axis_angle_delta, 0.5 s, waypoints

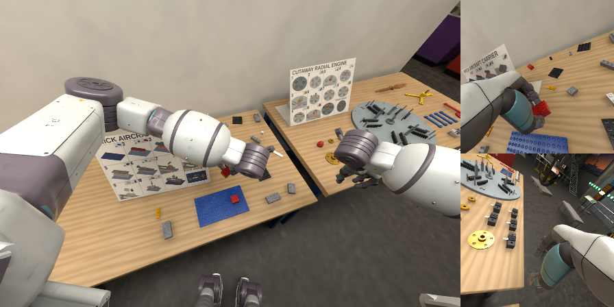R 490 -423 147, 0 0 -100, 1 -100 0, 43, tips 21 26 153, 30 89 154, 6 90 154. L 499 56 124, 2 1 -100, -62 -78 -2, 26, tips 22 -36 153, 30 -82 154, 6 -82 154. Base. Camera 149 9 734, 58 7 -81, 12 -99 0

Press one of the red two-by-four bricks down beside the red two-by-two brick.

right position: 0.0 0.1 -0.1; rotation: -0.14 -0.08 0.99 0.6; thumb: 0.0 0.0 0.0; index: 0.0 0.0 -0.1; middle: 0.0 0.0 0.0
left position: -10.2 0.8 -4.0; rotation: 0.01 0.02 -1.00 21.0; gripper: 1.1; thumb: 0.2 -2.7 -0.9; index: 0.0 1.8 -0.5; middle: 0.0 1.0 -0.3
base: 0.0 0.0 0.0
